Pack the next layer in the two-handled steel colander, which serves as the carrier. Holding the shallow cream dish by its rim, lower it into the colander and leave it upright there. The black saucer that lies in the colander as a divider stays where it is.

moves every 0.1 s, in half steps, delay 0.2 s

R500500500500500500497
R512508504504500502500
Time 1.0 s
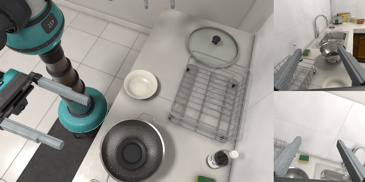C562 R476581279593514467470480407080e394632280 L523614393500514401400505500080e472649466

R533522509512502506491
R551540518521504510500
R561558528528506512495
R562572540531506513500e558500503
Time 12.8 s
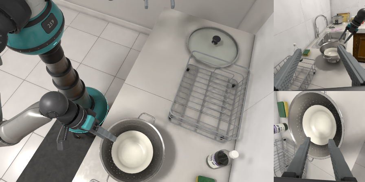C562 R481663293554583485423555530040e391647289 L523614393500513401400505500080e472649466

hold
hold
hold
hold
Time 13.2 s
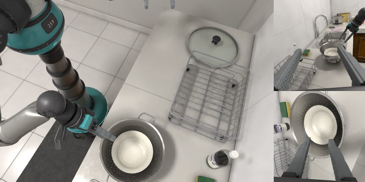C562 R481663293554583485423556530040e391647289 L523614393500513401400505500080e472649466

hold
hold
hold
hold
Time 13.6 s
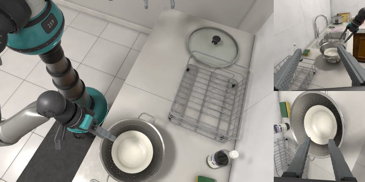C562 R481664293554583485423555530040e391647289 L523614393500513401400505500080e472649466

hold
hold
hold
hold
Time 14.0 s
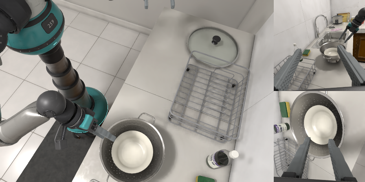C562 R481664293554583485423555530040e391647289 L523614393500513401400505500080e472649466

done
